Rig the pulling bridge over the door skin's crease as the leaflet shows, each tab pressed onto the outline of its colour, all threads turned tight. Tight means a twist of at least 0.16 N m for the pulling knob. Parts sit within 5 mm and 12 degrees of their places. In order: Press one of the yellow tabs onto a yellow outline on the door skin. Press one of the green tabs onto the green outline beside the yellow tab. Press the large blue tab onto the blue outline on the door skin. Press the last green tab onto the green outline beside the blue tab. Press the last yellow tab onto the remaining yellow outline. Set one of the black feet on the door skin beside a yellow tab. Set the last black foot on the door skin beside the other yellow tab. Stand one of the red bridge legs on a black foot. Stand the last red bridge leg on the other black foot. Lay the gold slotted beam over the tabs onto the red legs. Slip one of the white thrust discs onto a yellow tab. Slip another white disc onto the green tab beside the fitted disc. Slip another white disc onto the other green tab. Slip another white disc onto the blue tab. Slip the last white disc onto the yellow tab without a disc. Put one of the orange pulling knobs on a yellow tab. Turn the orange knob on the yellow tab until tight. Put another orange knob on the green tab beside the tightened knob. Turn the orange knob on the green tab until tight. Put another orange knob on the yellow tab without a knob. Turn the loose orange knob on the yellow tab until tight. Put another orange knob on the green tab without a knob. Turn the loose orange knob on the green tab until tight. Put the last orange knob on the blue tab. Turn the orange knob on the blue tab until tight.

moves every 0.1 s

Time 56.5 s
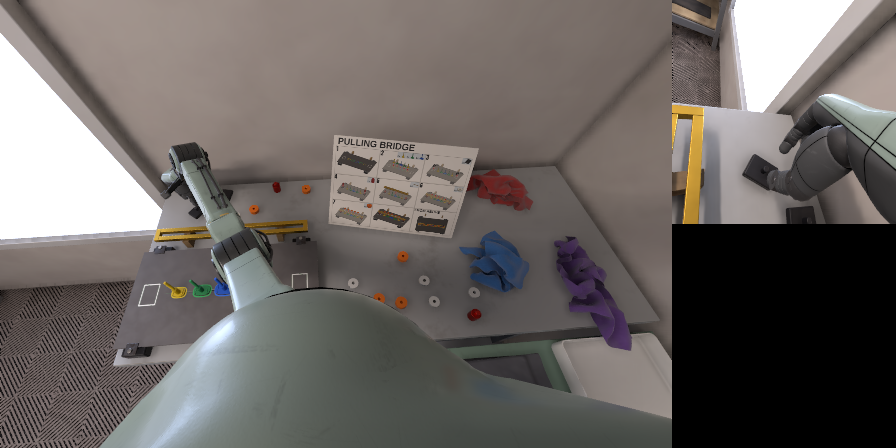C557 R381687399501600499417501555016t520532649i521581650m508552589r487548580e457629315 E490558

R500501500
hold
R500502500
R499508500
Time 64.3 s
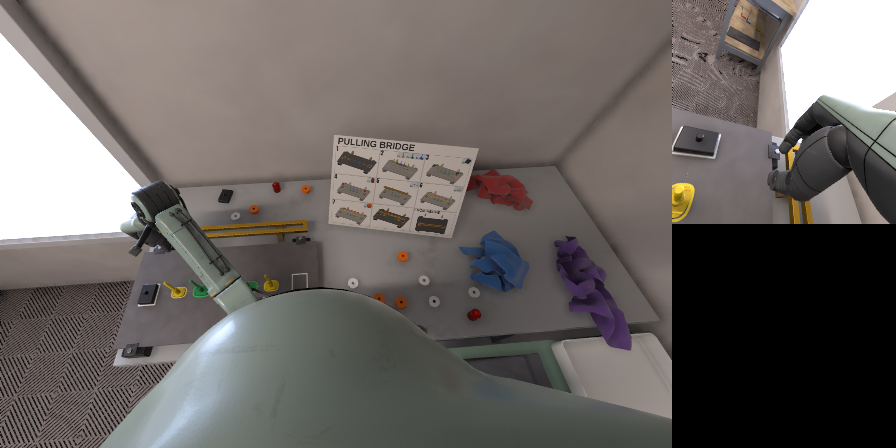C557 R380675351499600499408500539016t519532649i521581650m508552590r487549580e465652288 E490558

R519510559501526500500
R520510559501525500500
R520511559501525499500
R519511560502526499500
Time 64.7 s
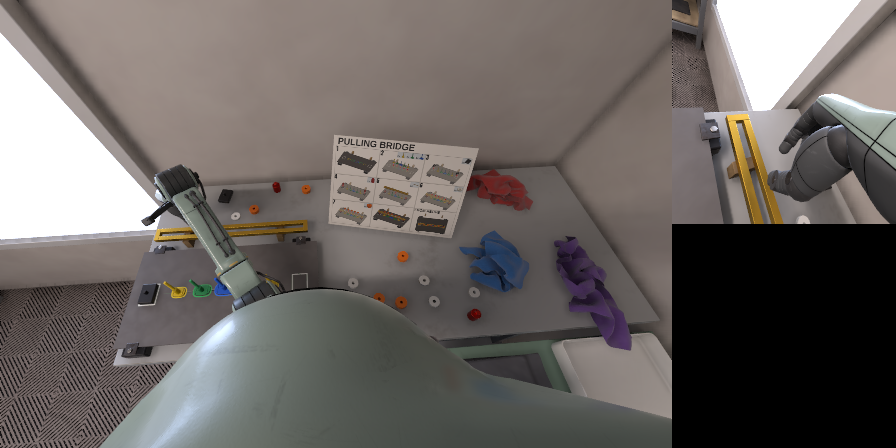C557 R389679378499600498430501571016t519532649i521581650m508552590r487549580e465648296 E490558

R519512559502526499500
R519512558502526499500
R518511555502524499500
R516510549502521500500
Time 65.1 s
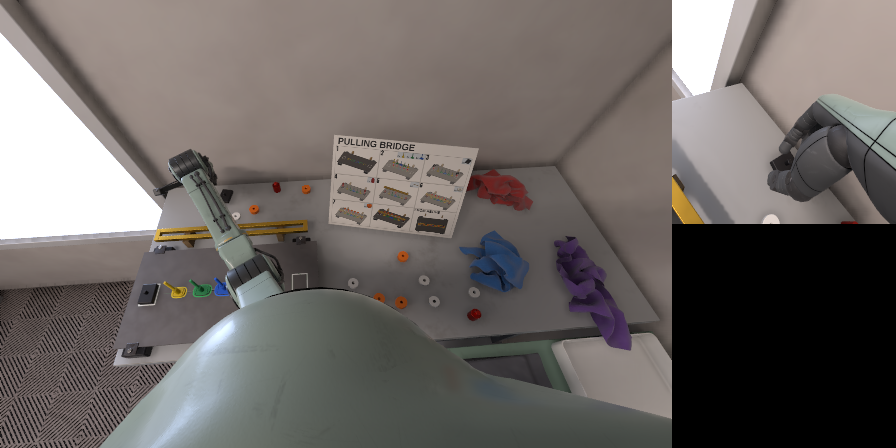C557 R398684403500600498462502593016t519532649i521581650m508552590r487549580e462638308 E490558

R512508537502516500500
R508505524502511500500
R503503511501506500500
hold
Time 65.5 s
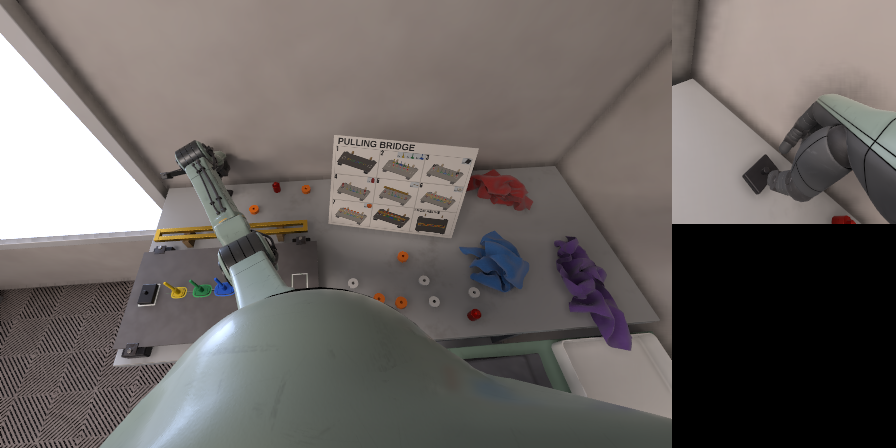C557 R402687415500600499480501598016t519532649i521581650m508552590r487549580e459631315 E490558

R500500500
hold
hold
R500506500501500499500
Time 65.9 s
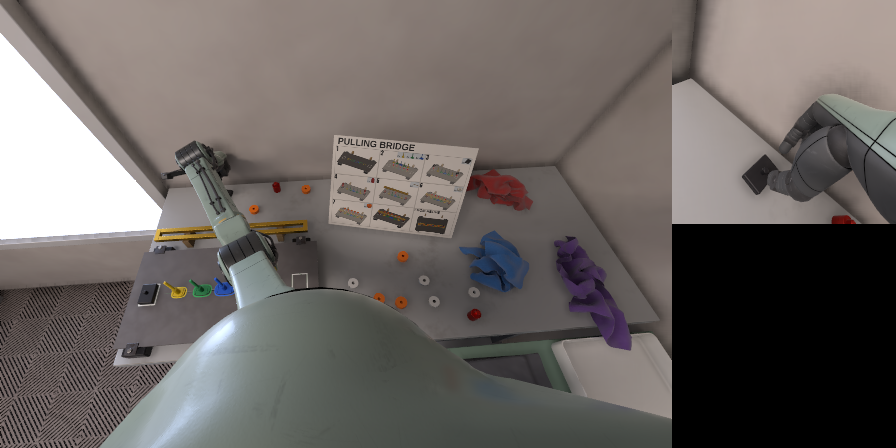C557 R402687415500600500480500598016t519532649i521581650m508552590r487549580e459631315 E490558

R501513500t500501500i500499500
R501519499t500505500i500495500
R500521500
R500518500t500505500i500495500
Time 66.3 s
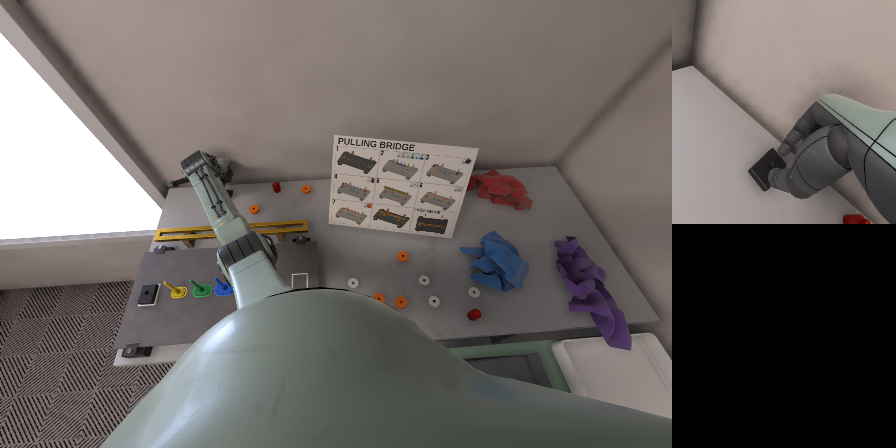C557 R402696415501600500480500598009t520536649i521577650m508552589r487549580e459631315 E490558

R500512500501500500500t500504500i500495500
R500506500t500504500i501495500
Rt500504500i501495500
R500500500t500504500i501495500
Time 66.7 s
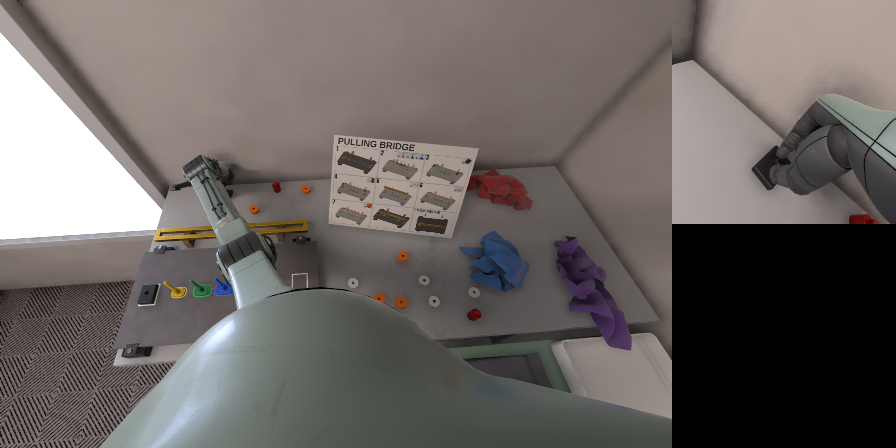C557 R402698416501600501480499598002t520541649i522571650m508552589r487549580e459631315 E490558

Rt500504500i501495500
Rt499504500i500495500
Rt500501499i500498499
Rt501506498i501494498m500500499r500500499
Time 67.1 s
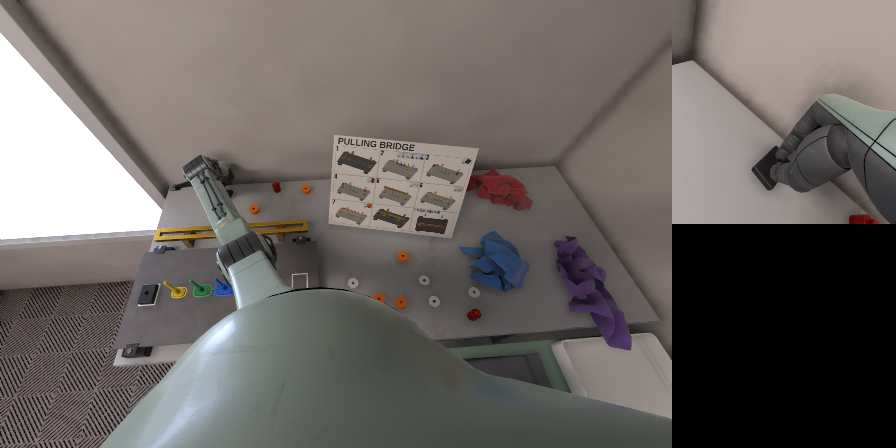C557 R402698416501600501480499598000t519542649i522568651m508552589r487549580e459631315 E490558

Rt501510496i502490496m500499496r500500496
Rt501513496i502488496
R500495500m500500496r500500496
R500489500m500500496r500500497
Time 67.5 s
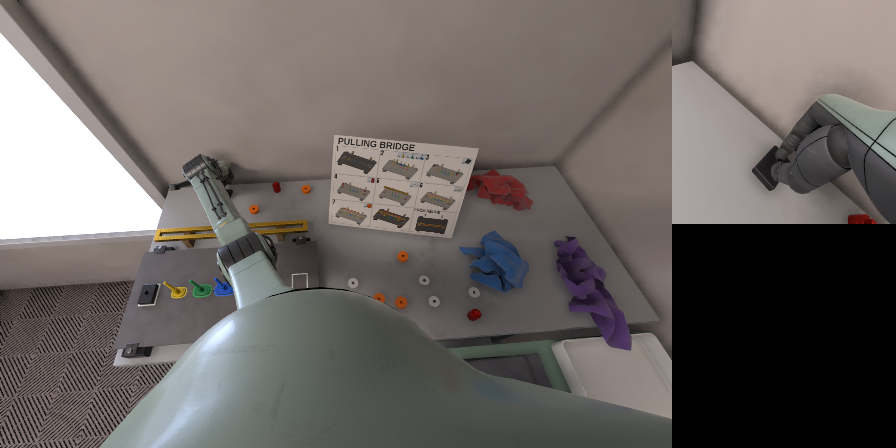C557 R402697415501600501480499598000t519544648i522567650m508552585r487549575e459631314 E490558

R500480500i502488496m500500496r500500497
R500472499t502511497m500500496r500500497
R500464499m500500496r500501497
R500458500
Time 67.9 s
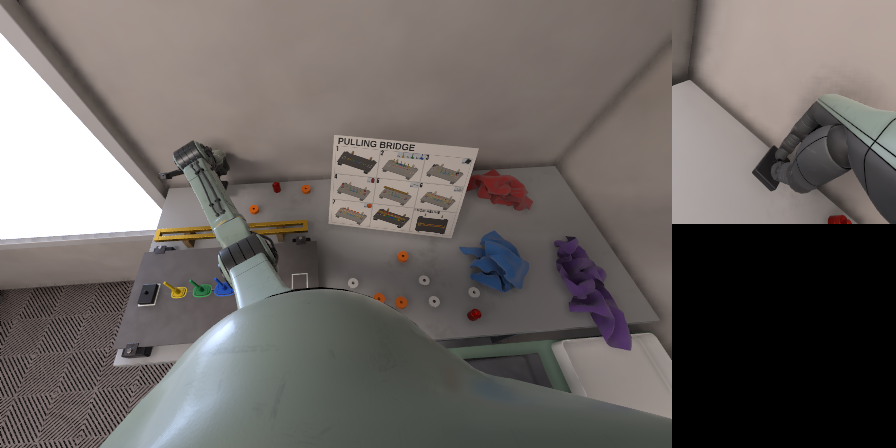C557 R402683415500600501480499598000t519543648i522567650m508552580r487549571e459632314 E490558

R500455500m500500497r500501497
R500457500
R499466500m500501498r500501498
R499477500
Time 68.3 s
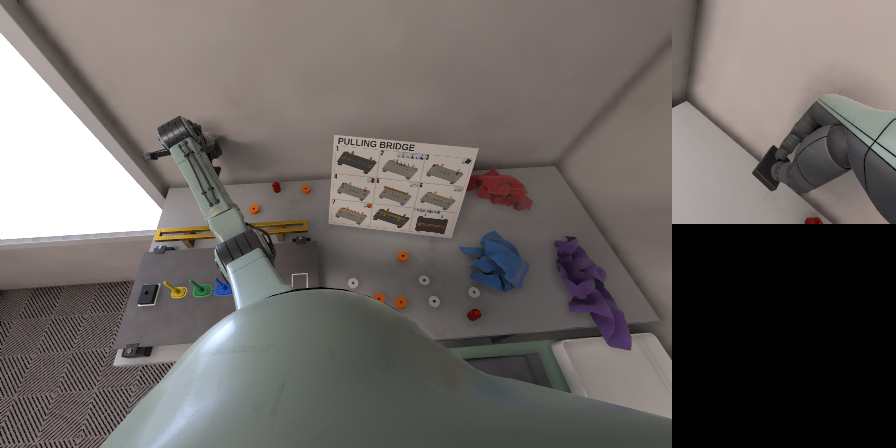C557 R402666415500600501480499598000t519544648i523567650m508552577r487550569e458629315 E490558

R500489500m500502498r499502499
R500496500
hold
hold
hold
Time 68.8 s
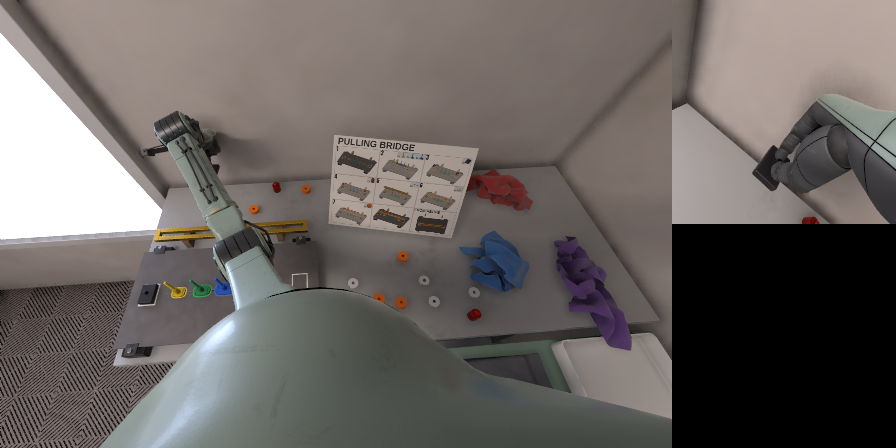C557 R402665415501600501480499598000t519544648i523567650m508554576r486552568e458628316 E490558

B497500496
B491500487
B483500475
R503497499t503511497 B476501465
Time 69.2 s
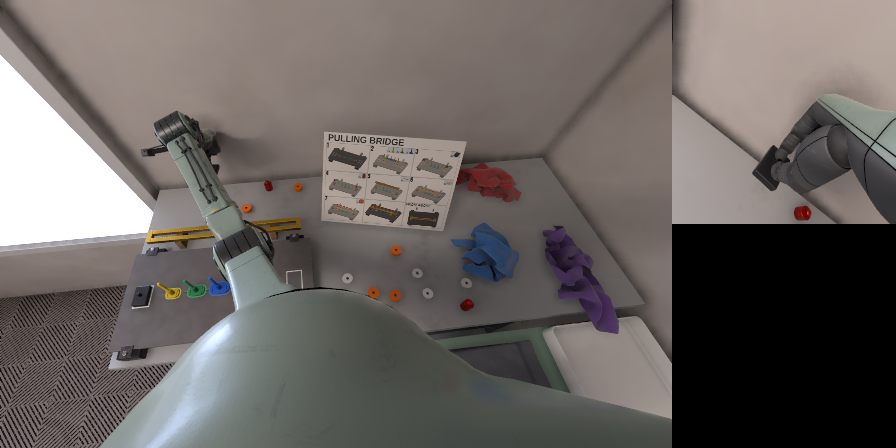C558 R402665415501600500480500598000t519543648i523567650m508554576r486552568e457628316 E490558

B470501456
B465502450
R500500500 B462502444
R501500500 B459502441
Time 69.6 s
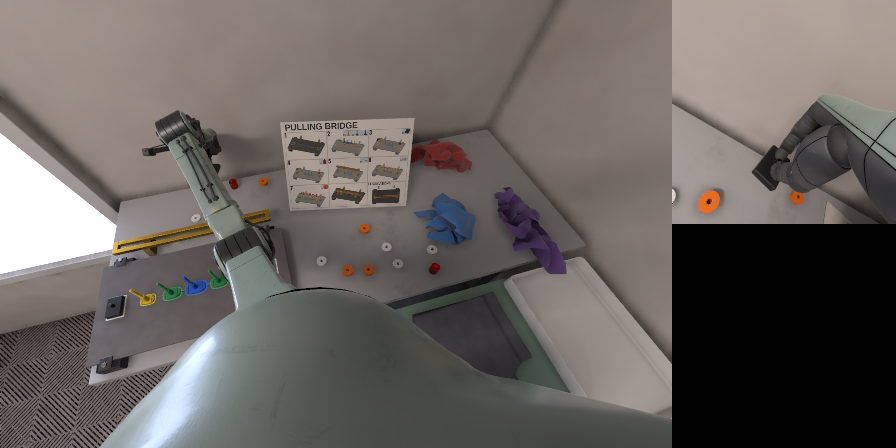C557 R403665415501600501480500598000t520543648i523567650m508554576r486552568e458628316 E490558

B458502440
B458503440
B459502442
B462502449
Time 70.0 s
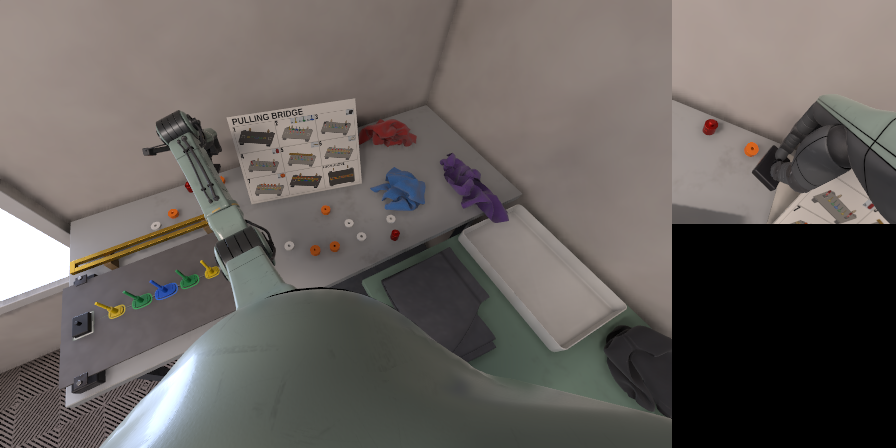C557 R403664416500600501480499598000t520543648i523567650m508554576r486552568e456628318 E490558

B467502453
B472501460
R499501501 B479501471
R498501500 B486501480
